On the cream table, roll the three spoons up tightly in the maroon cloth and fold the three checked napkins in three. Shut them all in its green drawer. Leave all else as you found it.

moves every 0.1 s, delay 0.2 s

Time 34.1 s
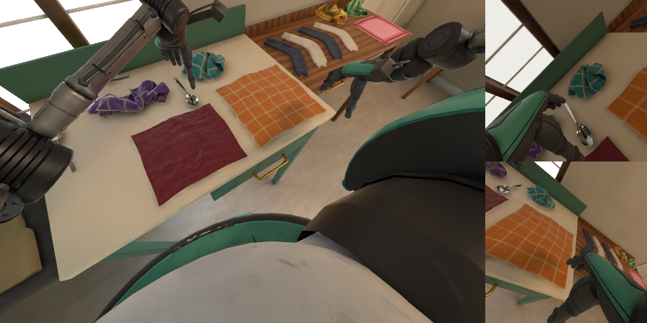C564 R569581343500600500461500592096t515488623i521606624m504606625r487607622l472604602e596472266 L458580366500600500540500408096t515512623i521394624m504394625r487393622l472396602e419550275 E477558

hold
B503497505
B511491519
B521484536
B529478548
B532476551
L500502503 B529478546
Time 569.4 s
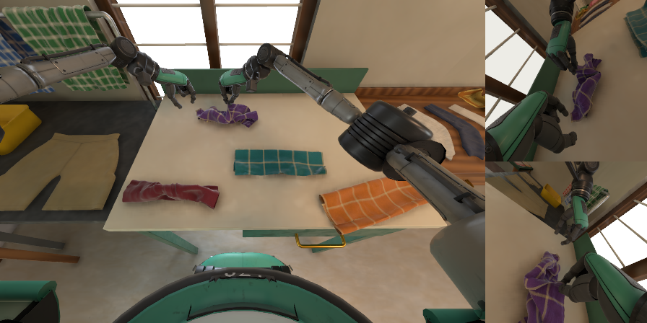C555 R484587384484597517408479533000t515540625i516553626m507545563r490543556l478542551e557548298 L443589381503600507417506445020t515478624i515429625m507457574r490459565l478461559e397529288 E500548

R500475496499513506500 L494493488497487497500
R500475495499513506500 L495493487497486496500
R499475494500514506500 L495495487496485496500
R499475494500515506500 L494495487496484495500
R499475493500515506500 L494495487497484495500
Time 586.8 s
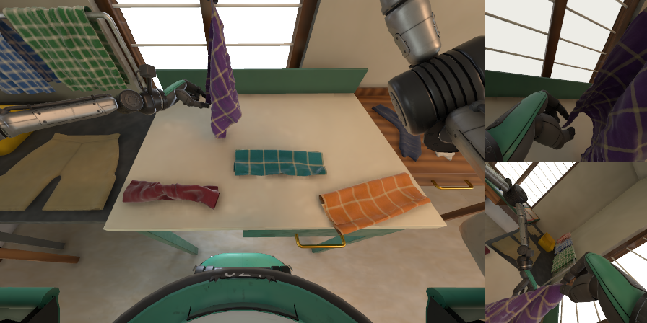C555 R482513360460589522408460498000t513540625i516552626m507545563r490543556l478542551e565528300 L466579369581557512504514401005t515468624i516438625m506457574r490460566l479461559e382533272 E500548

Lt500498501i500502501
hold
Lt500499500i500501500
Lt501494498i501506498m500500499r500500499l500500499
Lt500497500i500503500m500499500r500500499l501500500
Lt500497500i500504500r500500499
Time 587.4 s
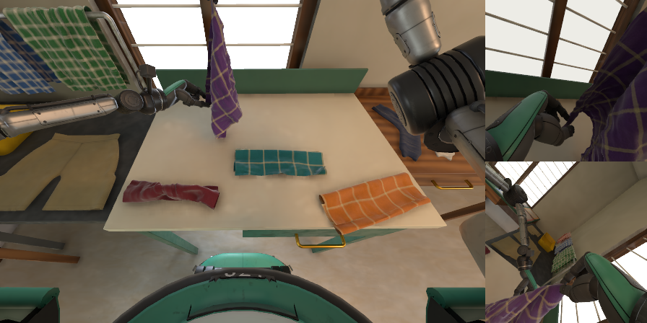C555 R482513360460589522408460498000t513540625i516552626m507545563r490543556l478542551e565528300 L466579369581557512504514401001t515465624i516440625m506457574r490460566l479461560e382533272 E500548

Lt499498501i500502501r500500501
Lt500496500i501504500
Lt500496500i501505500
Li500503499
Lt500492497i501509497m500500498r500500498l500500498
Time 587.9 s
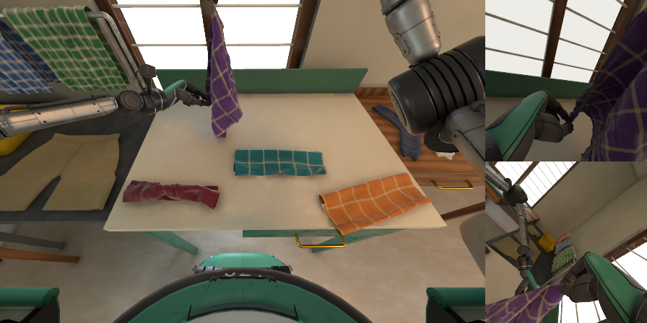C555 R482513360460589522408460498000t513540625i516552626m507545563r490543556l478542551e565528300 L466579369581557512505514401000t515460624i516445626m506456574r490460566l479461560e382533272 E500548

Lt501487495i502513495m500500497r500500497
Lt501487495i502514495m500500497l500500497
Lm500500497r500500497
Lm500500497r500500497l501500497
L501499500m500500497r500500497
Lm500500497r500500497l500500498
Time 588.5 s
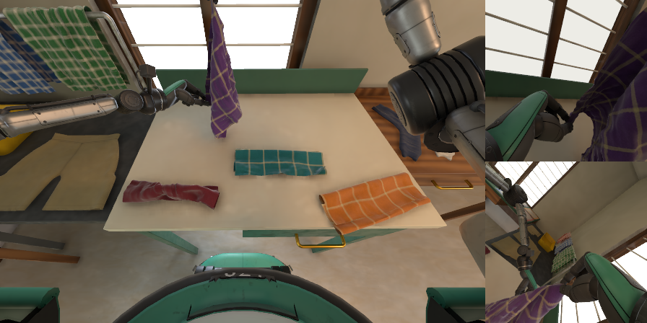C555 R482513360460589522408460498000t513540625i516552626m507545563r490543556l478542551e565528300 L466579369581557512505514401000t515459624i516446626m506456571r490460563l479461557e382533272 E500548

Lm500500497r500500497l500500498
Lm500500497l500500498
Lm500500497r500499498l500499498
Lm500500497r500499498
Lm500499498l500499499
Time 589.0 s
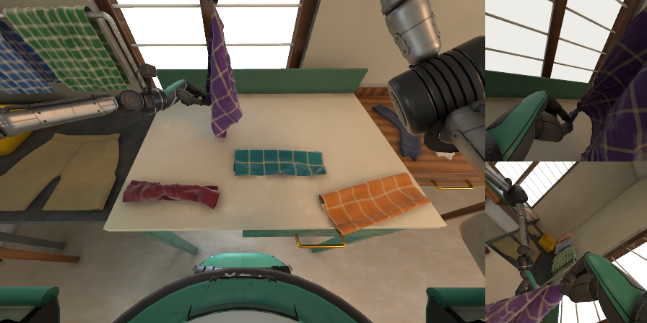C555 R482513360460589522408460498000t513540625i516552626m507545563r490543556l478542551e565528300 L466579369581557512505514401000t515459624i516446626m506456566r490460559l479461553e382533272 E500548

Lr499499499l500499499
hold
Lr500499499l500499499
Lr500498499
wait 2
R503499500 L497497499500501502500
R507498500501499499500 L493492499501502505500
R510497500501498499500 L489487499502502507500
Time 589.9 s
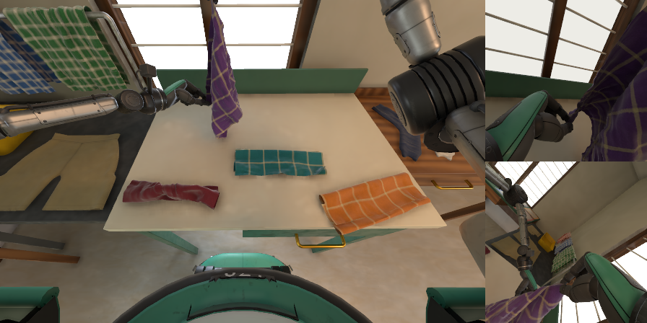C555 R482513360460589522408460498000t513540625i516552626m507545563r490543556l478542551e565528300 L466579369581557512504514401000t515459624i516446626m506455563r490457556l478458551e382533272 E500548

R512497500502497499500 L488484499502502508500
R514498500502497498500 L487483498502502509500
R516499501502497498500 L489481498503502510500
R517499501502497498500 L491479498504502510500
R519500501503497498500 L494477497504502510500
